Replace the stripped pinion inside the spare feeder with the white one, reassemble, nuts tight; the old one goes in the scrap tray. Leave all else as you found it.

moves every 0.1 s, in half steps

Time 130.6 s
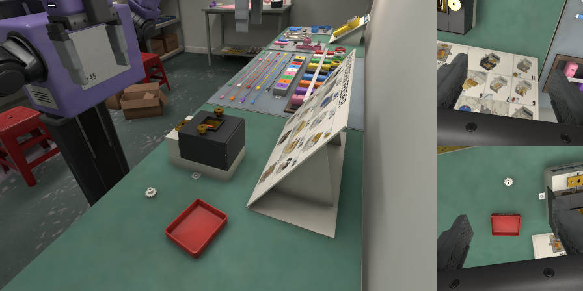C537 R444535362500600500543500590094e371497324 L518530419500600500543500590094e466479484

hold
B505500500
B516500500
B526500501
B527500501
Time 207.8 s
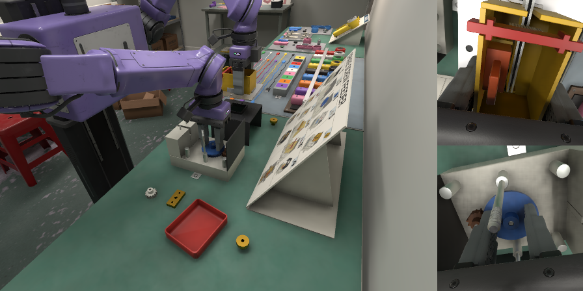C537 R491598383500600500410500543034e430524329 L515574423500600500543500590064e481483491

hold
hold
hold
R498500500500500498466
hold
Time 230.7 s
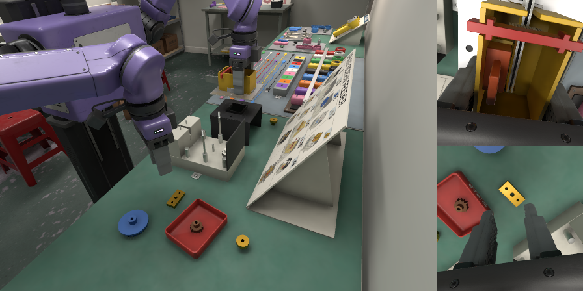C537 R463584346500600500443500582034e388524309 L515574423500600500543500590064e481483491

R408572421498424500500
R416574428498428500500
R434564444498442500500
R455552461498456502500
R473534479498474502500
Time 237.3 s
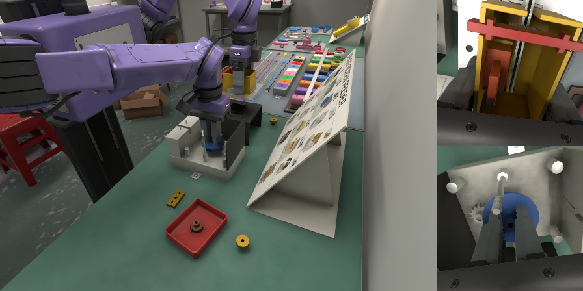C537 R491594383500600500410500543017e429523329 L515574423500600500543500590064e481483491

R498522500
R500524500e502516498
R500524500e502522496
R500522500e502516498
Re502514498
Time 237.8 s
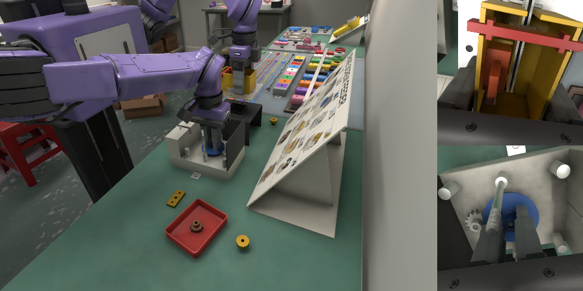C537 R491598383500600500410500543017e430526329 L515574423500600500543500590064e481483491

R500508500
hold
hold
hold
R498504500500500500517
hold
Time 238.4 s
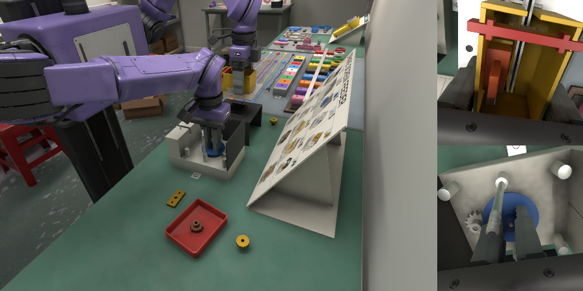C537 R491599383500600500410500543031e430527328 L515574423500600500543500590064e481483491

hold
hold
R500488500
R500466500
R500434500
R500402500
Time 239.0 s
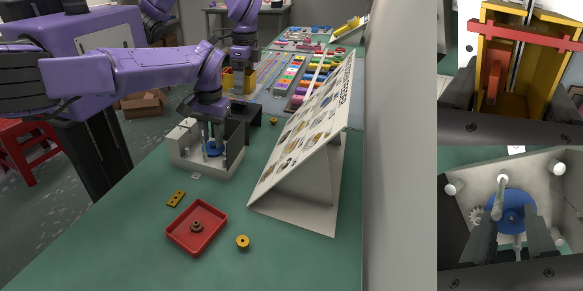C537 R491595383500600500410500543034e429525328 L515574423500600500543500590064e481483491

R498382500500502500500e482440505
R496376498500506500500e480438507
R483394478500524500500e466444495 L496490494
R465422449500550500500e441450476 L492480484
R444462418500576500500e417462456 L483470466
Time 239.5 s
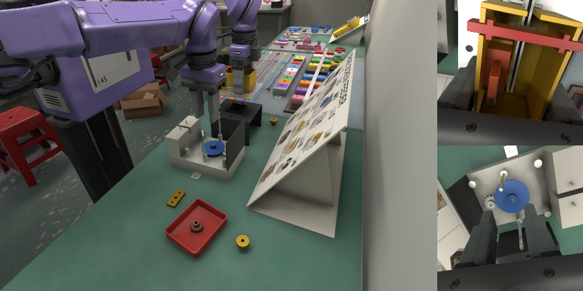C537 R488572379500600500418501557034e424513328 L515572422500600500543500590064e480483490

R429496396500594500500e400480443 L470466443
R423528390500602502500e396498441 L460468419e490496444
R425556392500606502500 L451476399e488500428
R431582402500606502500 L445484388e486506414
R442600416500606500500 L441490380e481512406
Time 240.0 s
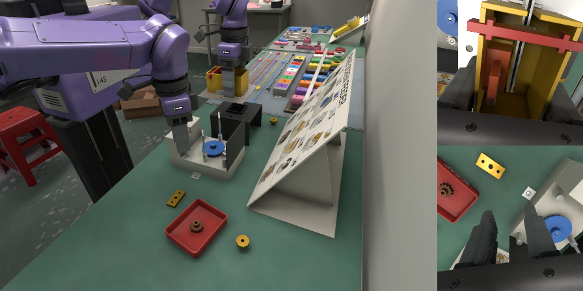C537 R474580358500600500475500597034e404512317 L507567404500600500543500590064e478482479

R452614435500604500500 L441498382e481518404
R465622453500600500500 L443506390e481524408
R477614471500588500500 L453516407e486526422
R488594484500570500500 L464526429
R494562494500546500500 L477532451
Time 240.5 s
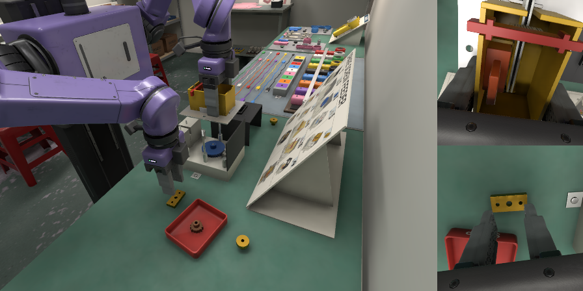C537 R468602350500600500536500593034e398519313 L497570384500600501543500590064e475487461

R498534498500526500500 L487534474
L494528490
hold
hold
L500500502
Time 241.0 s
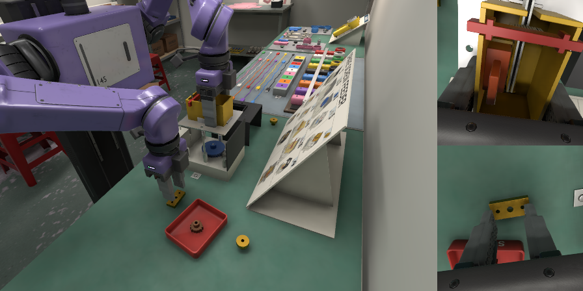C537 R468605350500600500544500590034e399520313 L496574382500600500543500590064e475489457

hold
hold
R498498500500498500534
L500500500
L500508500
L500514500
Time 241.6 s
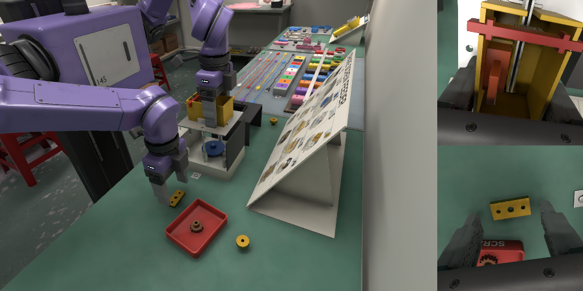C537 R468605350500600500543500590068e399520313 L496575382500600500543500590064e475489457

R500500502 L500512502
hold
hold
hold
hold
R500516500500502500500 L500514500
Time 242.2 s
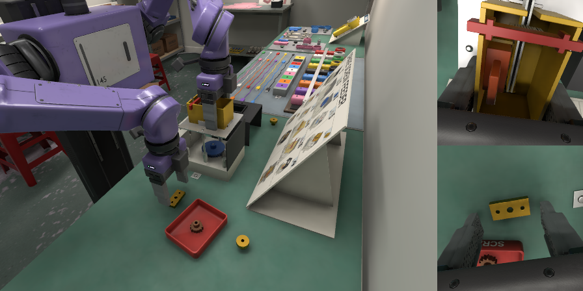C537 R468605350500600500543500590068e399520313 L496577382500600500543500590064e475490457

R500532500 L500528500
R500540500 L500542500
R500538500 L500546500
R500524500 L500544500
L500540500
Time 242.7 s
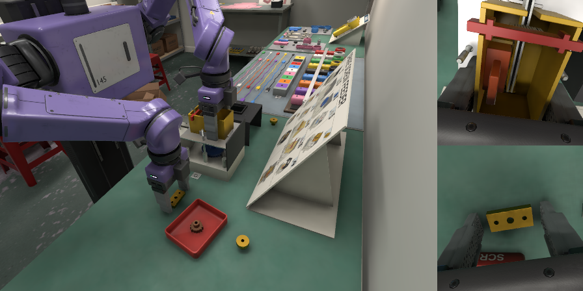C537 R468612350500600500544500590068e401522313 L496584382500600500543500590064e476492455

R500504500 L500526500
hold
hold
hold
hold
L500510500
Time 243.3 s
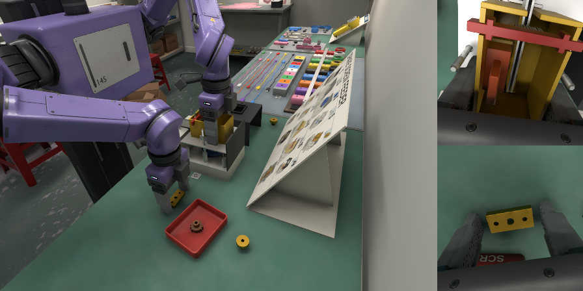C537 R468612350500600500544500590068e401522313 L496588382500600500543500590064e477494454

L500518500
L500518502
hold
L500502500
hold
hold
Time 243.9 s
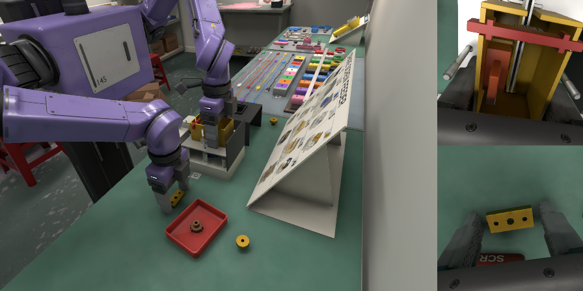C537 R468612350500600500544500590068e401522313 L496591382500600500543500590064e477495453

L498506500e506506502
L498514500
L498522500
L500522502
hold
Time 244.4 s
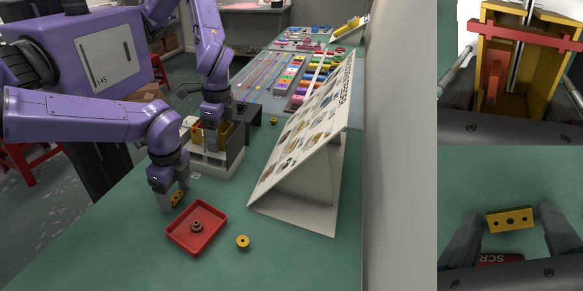C537 R468612350500600500544500590068e401522313 L496594382500600500543500590064e478497452

L500506500
hold
hold
R500500500500500500460 L498504500500500500514
R500500500500500500460
R500500500500500500460
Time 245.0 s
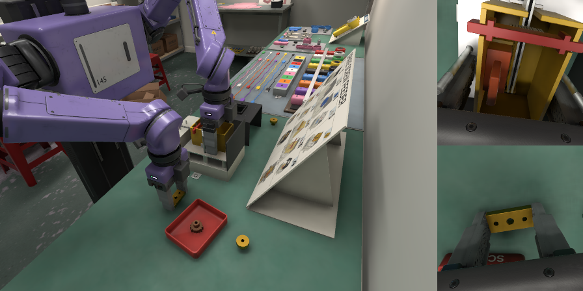C537 R468612350500600500544500590049e401522313 L496594382500600500543500590078e478497452

R500500500500500500490
R500500500500500500490 L500498500
R500500500500500500490 L500478500
R500496500 L500450500
R500480500 L500414500
R500456502 L500392502
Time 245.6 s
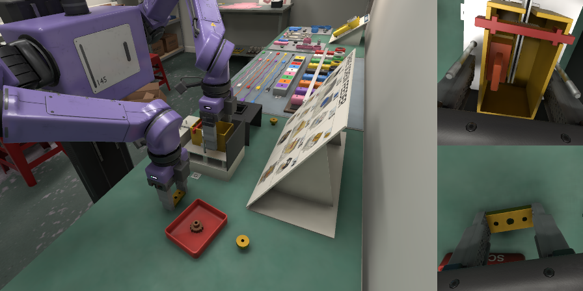C537 R468612350500600500544500590049e401522313 L496588382500600500543500590078e477494454

R500422506e480472501 L500390504500504500500e487462532
R500396510e476464505 L502402508500512500500e495468534
R503376518e478454509 L511430532500536500500e511478550
R503368526e484446514 L522456559500564500500e530484571
R503368542e495440522 L531484591500594500500e551494599
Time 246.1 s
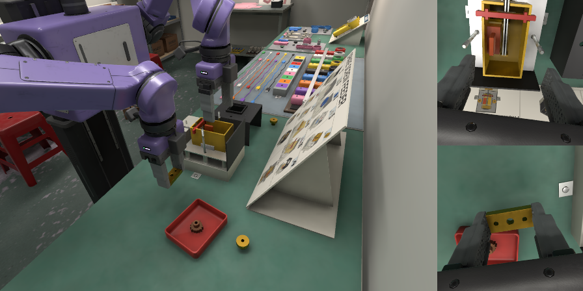C537 R468592352501600500544500590049e397514314 L497571386500600500557500582078e477488463

R504372558e505436530 L539504615500614500500e563508618
R506384578e519434537 L542522627500628500500e570526630
R507400596e531434545 L544532629500632500500e568542634
R507424614e545438553 L542542625502632500500e562556630
R508448626e558444558 L539550617502628500500
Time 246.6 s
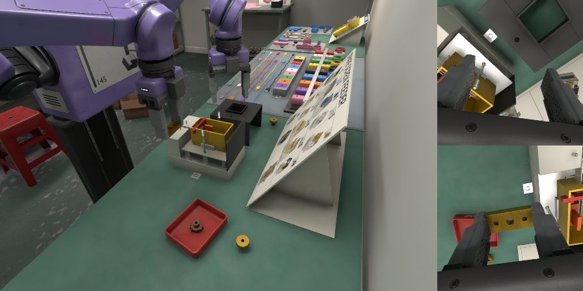C537 R469571365500600500543500590049e400501321 L504573407500600499598500521078e490493488

R508478630e566454562 L531552593502608500500
R508502626e570466562 L522548565500584500500
R507526608e566480554 L511534536500550500500
R504544586e561496544 L504518516502526500500
R502560554e549510527 L500506504
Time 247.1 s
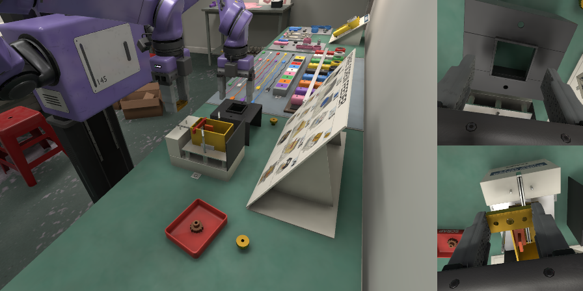C537 R471570391500600499544501590049e414495333 L510582423500600499591500458078e496502502

R501570528e538520511
R500566510e528524501 L500500498500500500500
R500556502
R500536500 L500500500
hold
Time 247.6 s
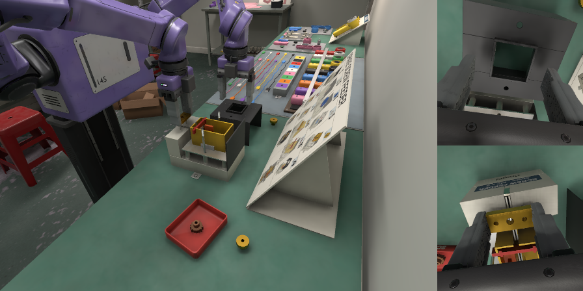C537 R471582394500600500544500590049e420498334 L510583423500600500590500457078e496503502

hold
hold
hold
L502518498500500500497
R498502500 L504534496
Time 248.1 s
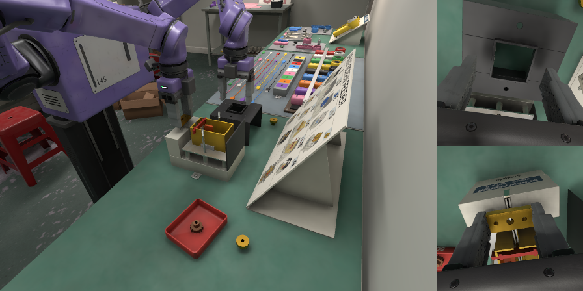C537 R471582394500600500544500590049e420499334 L510583423500600500590500457076e496503502

R498508500 L504544496500502500500
R500514500 L502540498
R500512500 L500528500
hold
hold
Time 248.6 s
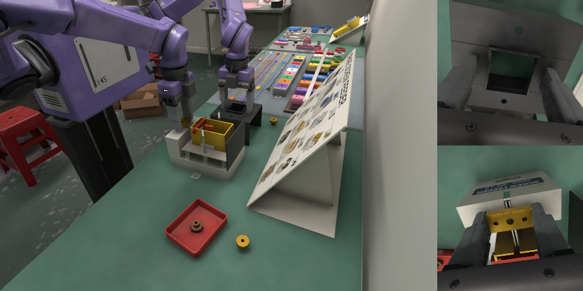C537 R471584394500600500544500590049e420499334 L510590422500600500590500456075e497505500

hold
hold
R500508500
R500516500
R500516500
hold
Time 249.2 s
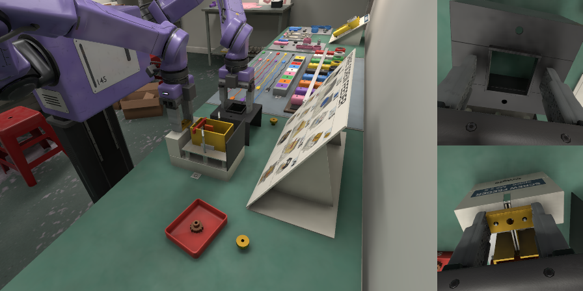C537 R471586394500600500544500590049e421500334 L510590422500600500590500456075e497505500

hold
hold
R500502500500500500519 L500500500500500500460
L500500500500500500460
L500500500500500500460
L500500500500500500490
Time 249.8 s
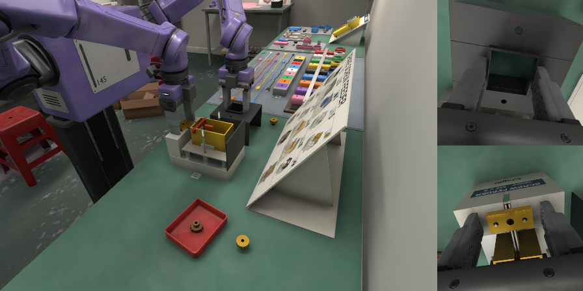C537 R471587394500600500544500590068e421500334 L510590422500600500590500456053e497505500

R498486500 L500500500500500500490
R498464500e488490498 L500500500500500500490
R500438498500498500500e478480499 L500486500
R502418498e472474499 L500464500
R507420482500486500500e470484491 L500430498
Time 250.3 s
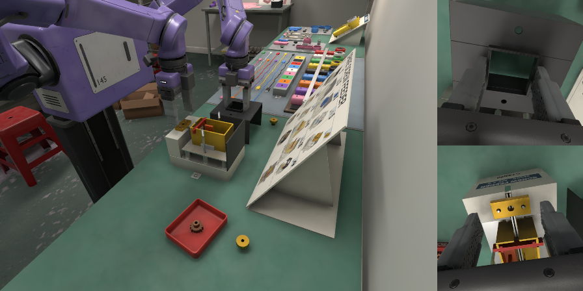C537 R471579394500600500543500590068e418497334 L510589422500600500590500456053e497505500

R521436455500466500500e473506475 L498396496
R536460421500444500500e477532457 L494370488
R549480391500424500500e482554446 L491354480
R556498372500414500500e484566444 L487350470
R560508364498410500500e489572450 L481352461
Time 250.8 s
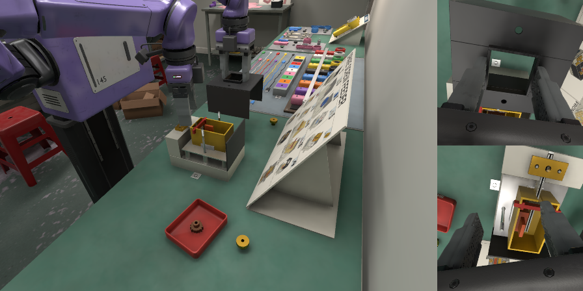C537 R478570379500600501506499600068e414503326 L509564420500600500590500456053e491495501

R562516364498408500500e493572458 L470362443
R562522362498408500500e499570466 L460376423
R562530364498408500500e503570472 L449406401
R560536364498408500500 L439442384
R558544366500408500500 L437482378
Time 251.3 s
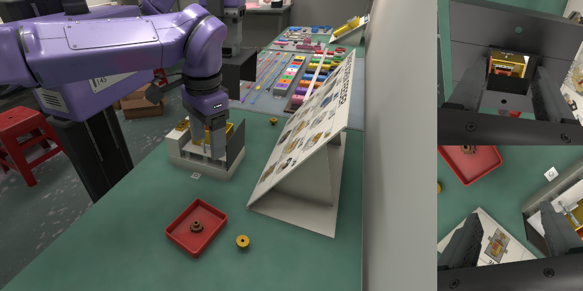C537 R492575349499600500440499580068e414517319 L500541402500600500590500456053e484486486

R558550368500406498500 L439518382e479508391
R559558374500406498500 L447544399e489520408
R557570380498406498500 L462560425
R551582393498408498500 L477572453
R543596409498412498500e536570515 L487582476
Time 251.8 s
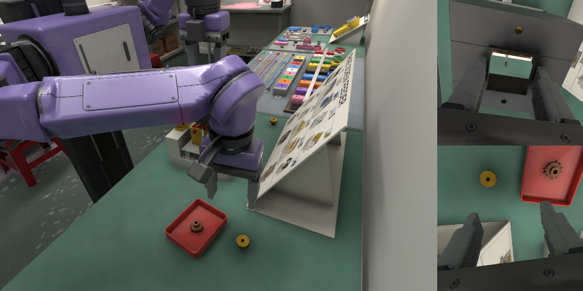C537 R502586327499600501406499534068e419530319 L492549385500600500590500456053e481489468

R534596433498422498500e530566513 L494592492
R521584457498438498500e520558511 L498602500e516518498
R513560478498458498500 L500596502e524526491
R506536492498476498500 L500580502e522526491
L500554502e516522494
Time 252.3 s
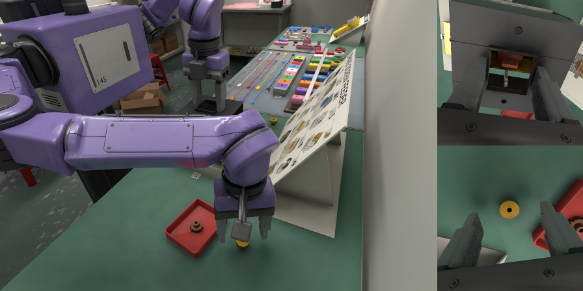C537 R506602317499600500400499493068e423541322 L491569384500600500590500456053e485494466

L500530502e508512496
Le504506498
L498502500
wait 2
L502500500
L504502500
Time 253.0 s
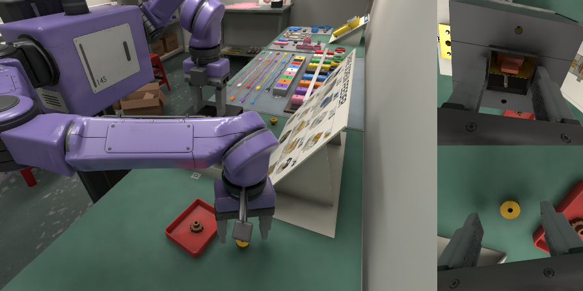C537 R507602317500600500400500492068e423541322 L491571384500600500590500456053e486495465

L504508500
L502512500
L500512500
L498506500500498500500
hold
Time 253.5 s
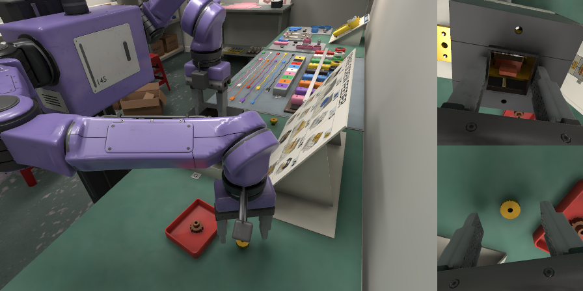C537 R507602317500600500400500492068e423541322 L492573384500600500590500456053e486496465

hold
L500500502
hold
R500508500500500500470 L500502502
R500526502 L500508500
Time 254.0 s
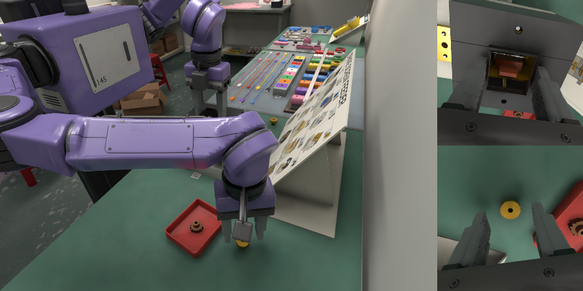C537 R507602317500600500400500492050e423541322 L492573384500600500590500457053e486496465

R498538502 L500514500
R500542502 L500518500
R500534500 L500516500
R500522500
hold
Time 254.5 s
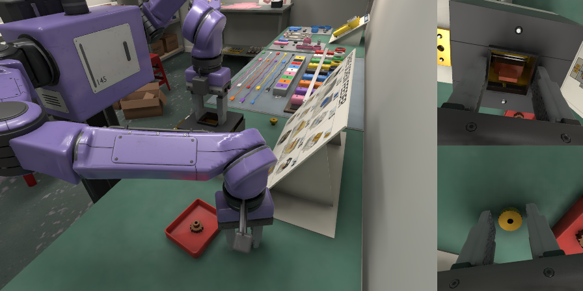C537 R507610318500600500400500492038e424544322 L492577384500600500590500457053e487497464

hold
L500500500
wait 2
L500506502
L500514502
L500520500
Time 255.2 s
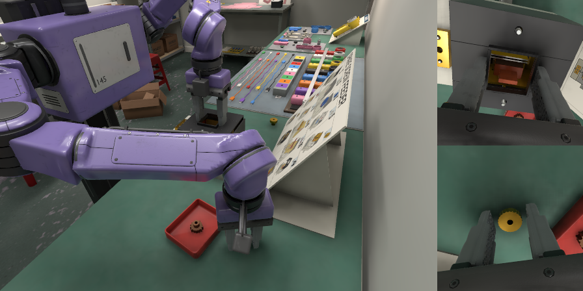C537 R507610318500600500400500492038e424544322 L492578384500600500590500457053e487497464

L500520500
hold
hold
hold
R500500500500500500462 L500504500500500500523
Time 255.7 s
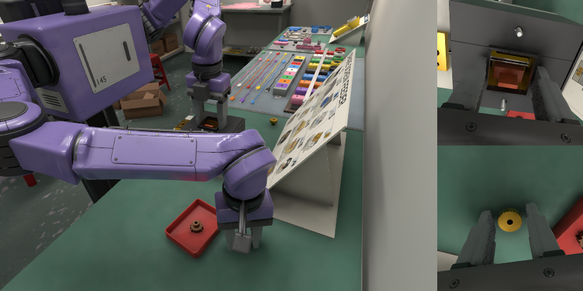C537 R507610318500600500400500492038e424544322 L492580384500600500590500457053e487498464

hold
hold
hold
R500496500500498500500 L500498500
R498478504500486500500 L500480502
R492456512500466500500 L506458506500494500500
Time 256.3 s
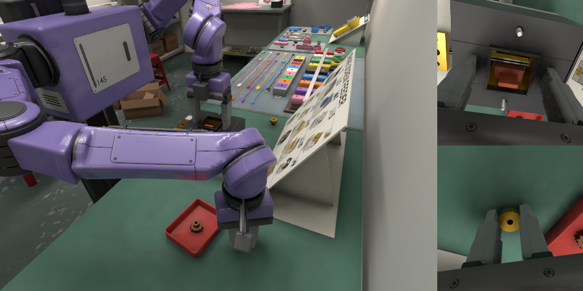C537 R507608318500600500401500489024e423544322 L492579384500600500590500457076e487498464

R479434535500432500500e473480481 L527446525500474500500e495476532
R464422557500402500500e463480475 L553448551500448500500e497470550
R454420575500380500500e459484473 L578468576500428500500e504472564
R450424585500370502500e461484477 L595490589500418500500e506476568
R449430591500366502500e467486481 L601512595500416500500e508486564
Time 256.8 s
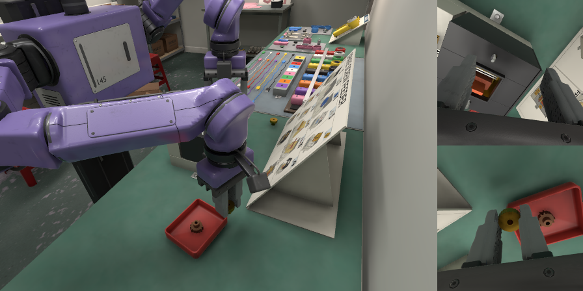C537 R499594330501600499432500426024e417540317 L504572396500600500600500495076e487493473

R449434595500364502500e476488487 L603524595500414500500e510492558
R451434597500364502500e484490492 L601534595500414500500e509498550
R453434599500364502500e494492498 L601540593502414500500e511502544
R459436601500364502500e506492504 L599548593502414500500e513508536
R465438605500364502500e516492510 L597556591502414500500e515514528
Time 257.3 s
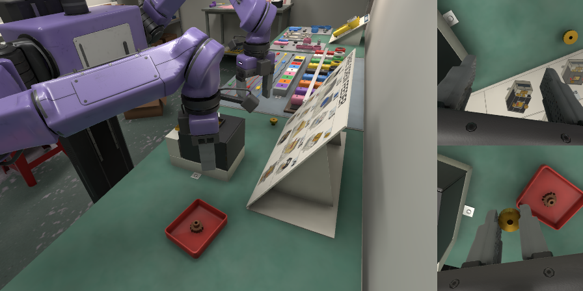C537 R490582347501600499510499400024e413538316 L522578413499600500588501547076e489492483

R471438607500364502500e528492517 L592566587500414498500e517518520
R479440609500366502500e541492523 L588574584500416498500e518524511
R487448608502370502500e549496531 L578584574500418498500e522530501
R493462600502382502500e553504535 L566588562500422498500e524534493
R498490572500414502500 L545582543500436500500
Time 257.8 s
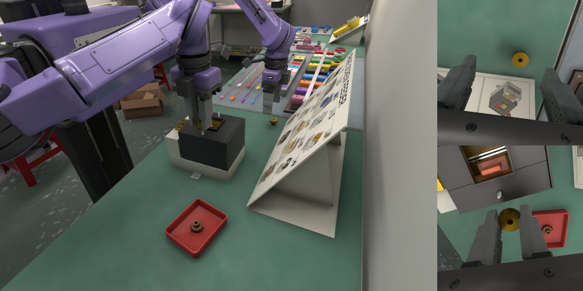C537 R486570370500600500589500453024e421536320 L541595430500600500542500591076e493498486

R499514542500448500500 L527566525500452498500
R498520516500476500500 L512542510500472498500
R498514504
L500506500
hold
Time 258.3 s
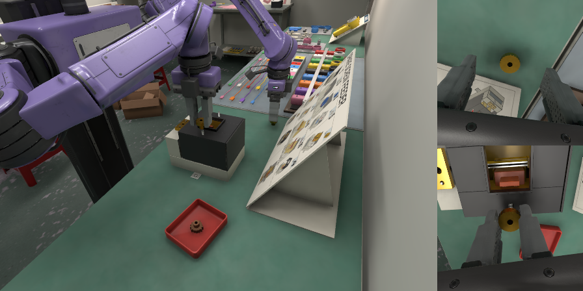C537 R486573374500600500595500468024e424540322 L543602432500600500527500596076e495501484

hold
hold
R502502500
R502506500
R500512502
R500514502
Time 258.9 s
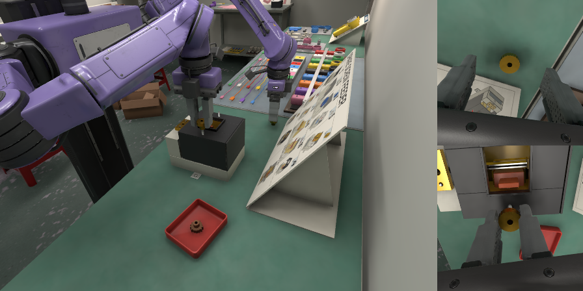C537 R486574374500600500595500468024e424540322 L543602432500600500527500596076e495501484

R500514500
R500510500
R500506500
hold
hold
R500506500
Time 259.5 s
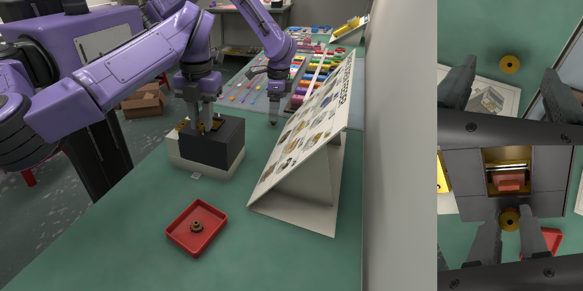C537 R486576374500600500595500468024e424541322 L543602432500600500527500596076e495501484

R500510500502508500500
R500510500500548500500
R500506500500598500500e494474494
R500504502500636500500
R500504502500654500500
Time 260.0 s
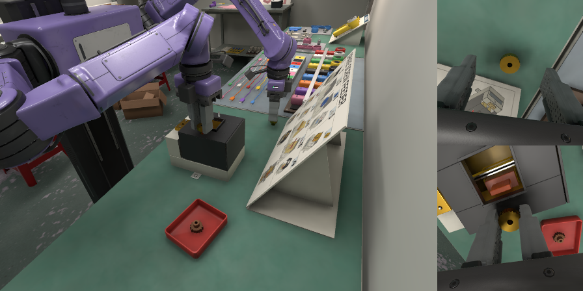C537 R486577374500600500574500433024e423538322 L543602432501600500527500596076e495501483

R500504502500658500500e490446496
R500502502500660500500e494452500
R500502500500660500500
R500502500500662500500
R500502500500662500500e492444506
